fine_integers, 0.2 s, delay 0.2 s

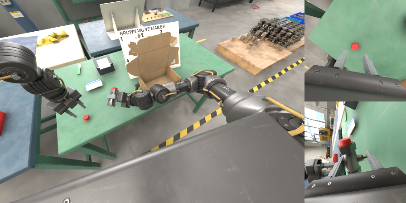R 506 73 76, 58 69 -42, 11 -58 -80, 65. L 471 252 94, 0 0 -100, 71 -71 0, 47. Base. Camera 118 -22 557, 52 -17 -84, -31 -95 0
50569,7292,7576,-20767,2333,-7380,6489,47060,25228,9422,29004,12021,58,4695,0,0,0

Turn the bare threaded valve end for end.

50494,7264,7692,-17614,9748,-2456,5492,46996,25188,9464,28999,12023,47,4695,-1,0,0
